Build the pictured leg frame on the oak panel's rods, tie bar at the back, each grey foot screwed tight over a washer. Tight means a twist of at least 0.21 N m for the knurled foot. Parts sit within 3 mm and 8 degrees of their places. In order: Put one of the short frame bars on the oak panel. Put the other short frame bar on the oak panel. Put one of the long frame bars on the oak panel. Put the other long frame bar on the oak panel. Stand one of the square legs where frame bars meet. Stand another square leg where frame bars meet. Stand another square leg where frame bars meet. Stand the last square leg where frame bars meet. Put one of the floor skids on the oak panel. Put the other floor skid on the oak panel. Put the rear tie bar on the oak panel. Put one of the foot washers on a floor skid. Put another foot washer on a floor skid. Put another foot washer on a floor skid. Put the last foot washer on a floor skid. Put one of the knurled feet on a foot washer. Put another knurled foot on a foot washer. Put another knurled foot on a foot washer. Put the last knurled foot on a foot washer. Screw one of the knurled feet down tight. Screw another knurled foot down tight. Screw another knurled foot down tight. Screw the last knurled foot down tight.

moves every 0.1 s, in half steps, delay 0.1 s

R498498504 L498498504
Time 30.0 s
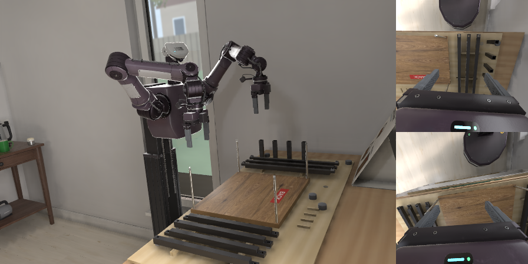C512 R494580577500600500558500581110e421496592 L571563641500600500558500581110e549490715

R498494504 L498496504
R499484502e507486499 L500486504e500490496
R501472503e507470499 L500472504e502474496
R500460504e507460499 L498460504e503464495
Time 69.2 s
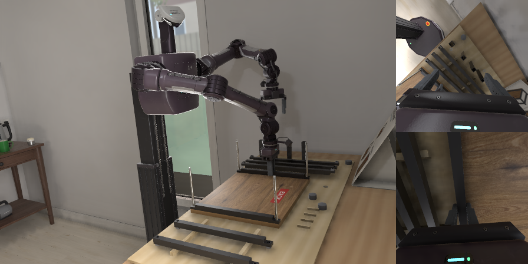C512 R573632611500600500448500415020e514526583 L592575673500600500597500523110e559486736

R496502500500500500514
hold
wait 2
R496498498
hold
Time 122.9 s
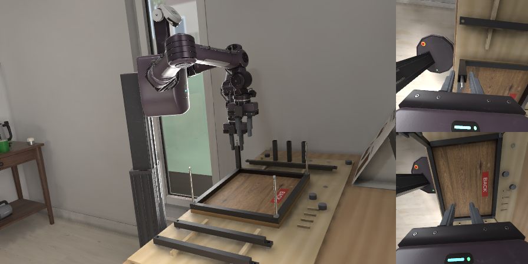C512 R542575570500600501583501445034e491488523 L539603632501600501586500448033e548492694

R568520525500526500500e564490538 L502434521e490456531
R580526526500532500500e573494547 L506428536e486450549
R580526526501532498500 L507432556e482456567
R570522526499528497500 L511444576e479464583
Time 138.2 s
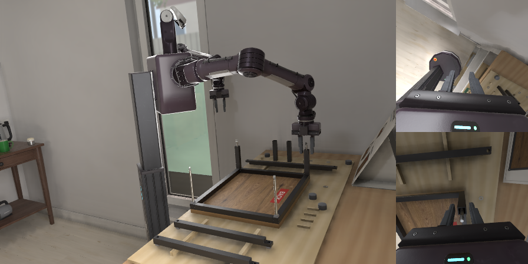C512 R607602591499600499586500449034e547503559 L529575737500600500599500487033e475482782

R498434510
R497436525
R498448543500500500510
R498466561
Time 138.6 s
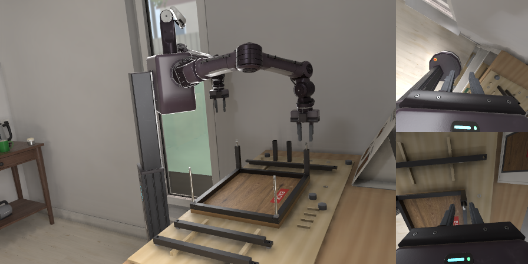C512 R607589596500600500586500449034e547499560 L529575737500600500599500487033e475482782

R499486579
R498506594e538494557
R500516601e539498564
R499518603e540508571
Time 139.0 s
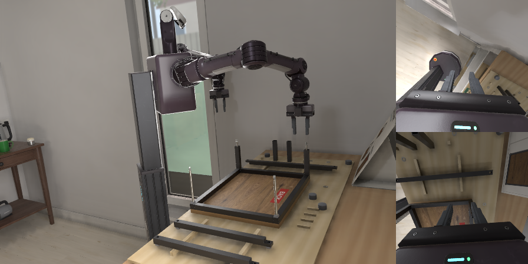C512 R608589616500600499586500449044e554497571 L529575737500600500599500487033e475482782

R497520602e536510574
R499520603
R499518603501500498500
R500518601
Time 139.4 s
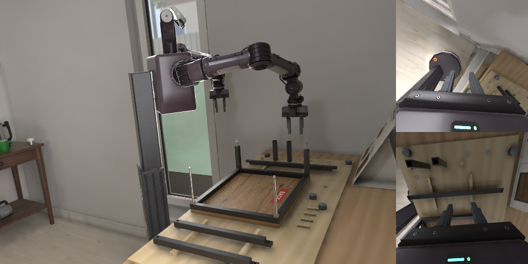C512 R608594639500600499586500449044e561500587 L529575737500600500599500487033e475482782

R499520598
R498524594
R498524581
R497524563
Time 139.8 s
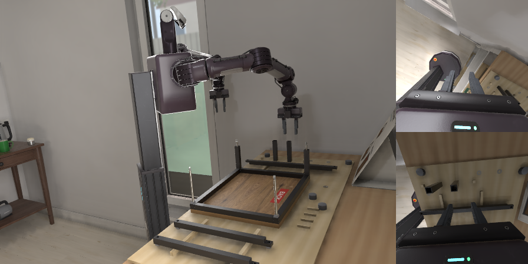C512 R608600660500600499586500449044e564505606 L529575737500600500599500487033e475482782

R499522541
R499522522
R499516506
hold
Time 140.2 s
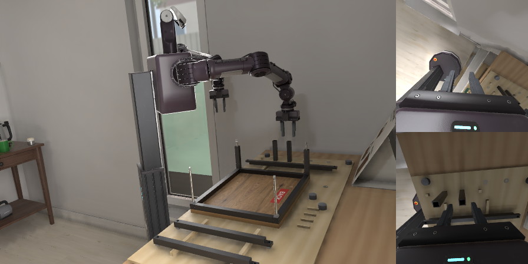C512 R608604666500600499586500449044e564508613 L529575737500600500599499487033e475482782

hold
R497498497
hold
hold
hold
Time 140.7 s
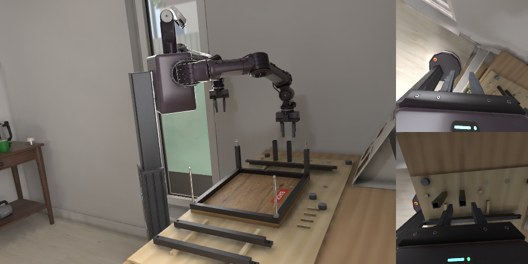C512 R609605666500600499586500449044e564508613 L529575737500600500599500487033e475482782

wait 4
R498498495
hold
R498500495
hold
hold
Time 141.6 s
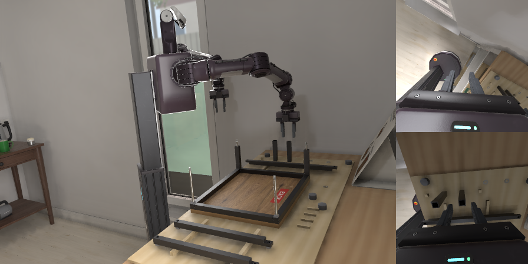C512 R609605666500600499586500449044e564508612 L529575737500600500599500487033e475482782

R497508497
R497520497
R497526497
R497530497500502500500
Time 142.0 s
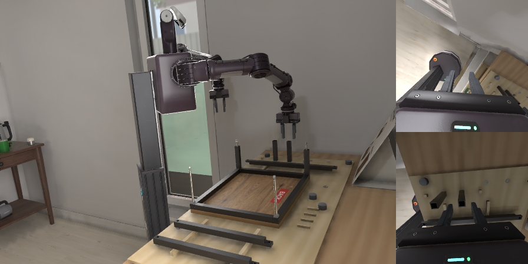C512 R609608666500600499586500449044e564510613 L529575737500600500599499487033e475482782

R499530497
R499530497
R496524498
R496514498
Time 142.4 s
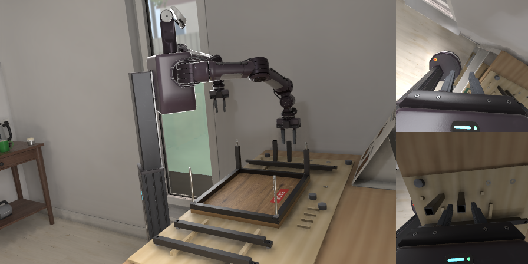C512 R609615665500600499585500448044e564514615 L529575737500600500599500487033e475482782

R497506497
hold
hold
R496498498503500499460
